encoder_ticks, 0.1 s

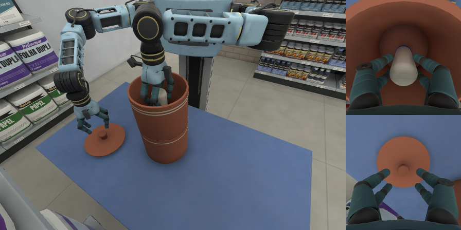R joints 97 44 -113 79 -82 73 80, 550 -271 102, 0 0 -100, -68 73 0, 52, tips 19 -34 131, 19 34 131, -19 34 131, -19 -34 131. L joints 100 14 -86 79 -82 97 -124, 491 9 267, 1 0 -100, -99 17 -1, 37, tips 20 26 130, 19 -27 131, -19 -27 131, -19 28 131. Torso joints 646. Base. Camera 838 194 596, -64 -26 -72, -33 94 -5
3149,2543,764,2946,1118,2880,2963,52,19,-34,131,19,34,131,-19,34,131,-19,-34,131,3188,2203,1064,2944,1116,3157,641,37,20,26,130,19,-27,131,-19,-27,131,-19,28,131,646,0,0,2048

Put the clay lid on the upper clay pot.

3149,2544,764,2946,1118,2880,2963,52,18,-34,132,19,34,131,-19,34,131,-19,-34,131,3197,2207,1054,2949,1126,3148,1022,42,19,28,131,19,-29,131,-19,-29,131,-19,28,131,646,0,0,2048
